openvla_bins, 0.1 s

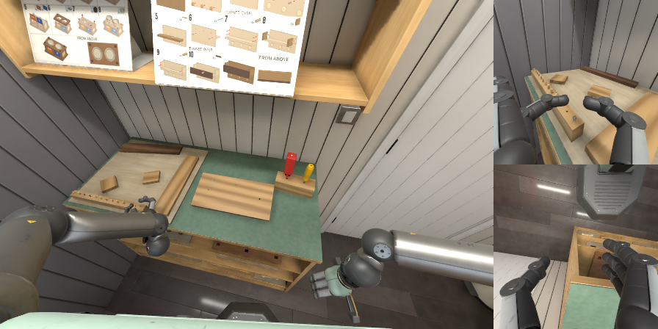R 286 421 617, 0 68 73, -100 3 -4, 83, tips 0 -51 146, 23 50 147, 0 50 147, -23 50 147. L -468 157 754, -67 -54 52, 75 -49 45, 19, tips 0 20 129, 23 -100 131, 0 -17 131, -23 -102 129. Base. Head 2 47. Camera 1641, 0 -68 -73

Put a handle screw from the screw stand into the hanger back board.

128 128 128 128 128 128 168 128 128 128 128 128 128 128 128 128 128 128 128 128 128 128 128 128 128 40 128 128 128 128 128 128 128 128 128 128 128 128 128 127 127 128 128
